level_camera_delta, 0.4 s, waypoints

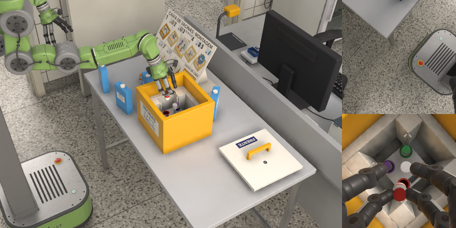R 12 1142 1376, 41 91 -7, -17 0 -99, 25, tips 18 -20 146, 18 21 146, -18 14 149, -18 -13 148. L -528 1127 1748, 37 92 -15, -35 -1 -93, 126, tips 18 74 147, 18 -74 147, -18 -74 147, -18 74 147. Base. Camera 1355, 1 68 73, 100 -1 0

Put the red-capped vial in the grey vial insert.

R498560489499511500499t500500500i500501500m500484493r500516494 L500500500500500500500 B500500500
